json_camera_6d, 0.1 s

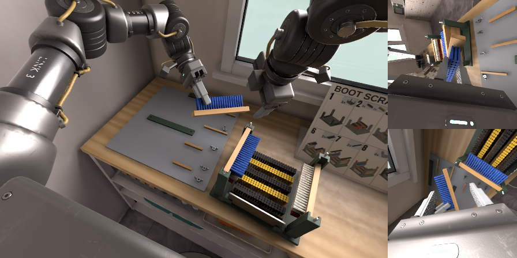R 161 -80 484, -6 28 96, 12 96 -27, 80. L 36 -87 591, 45 89 2, -26 10 96, 20. Base. Camera 630, 0 -65 -76
{"right": {"position": [0.161, -0.080, 0.484], "rotation": [0.991, -0.101, 0.086, 0.121, 0.955, -0.271], "gripper": 0.080}, "left": {"position": [0.036, -0.087, 0.591], "rotation": [-0.855, 0.439, -0.275, -0.257, 0.103, 0.961], "gripper": 0.020}, "base": [0.000, 0.000, 0.000]}

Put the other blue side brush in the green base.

{"right": {"position": [0.161, -0.080, 0.485], "rotation": [0.991, -0.100, 0.089, 0.121, 0.955, -0.272], "gripper": 0.080}, "left": {"position": [0.068, -0.073, 0.556], "rotation": [-0.884, 0.425, -0.196, -0.103, 0.233, 0.967], "gripper": 0.000}, "base": [0.000, 0.000, 0.000]}
